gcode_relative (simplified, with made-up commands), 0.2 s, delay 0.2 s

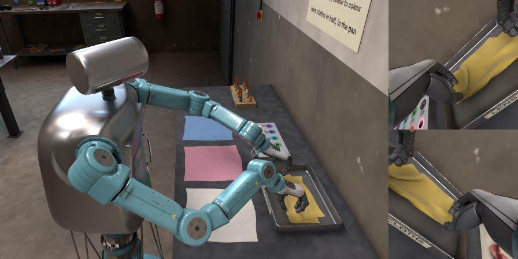R 648 -96 50, 10 0 -100, 100 0 10, 25, tips 15 27 125, 21 67 126, 4 66 125. L 653 95 49, 9 0 -100, -100 0 -9, 25, tips 15 -27 124, 21 -66 125, 4 -67 125. Base. Camera 315 -850 846, 1 85 -52, 100 -2 -3

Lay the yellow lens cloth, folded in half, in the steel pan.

T1 G91 G1 X-4.9 Y-0.1 Z14.4 A-0.1 B0.1 C0.0 S24.8
T2 G91 G1 X-4.9 Y-0.1 Z14.5 A0.0 B0.0 C0.0 S25.0
